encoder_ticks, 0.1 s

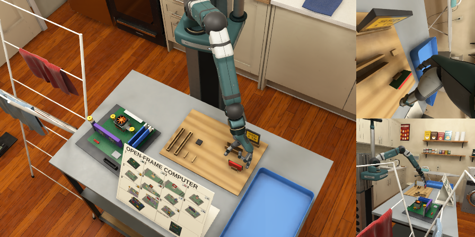R joints -36 56 83 3 -59, 628 380 84, 50 -28 -82, 17 96 -22, 62, tips 16 -6 124, 15 100 125, 7 43 75. Torso joints 750. Base. Camera 1396 552 1547, -50 -28 -82, -37 93 -9
1644,2686,2991,2086,1378,62,16,-6,124,15,100,125,7,43,75,750,0,0,2048

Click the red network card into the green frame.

1645,2690,2991,2081,1377,63,16,-6,124,15,100,125,7,43,75,750,0,0,2048
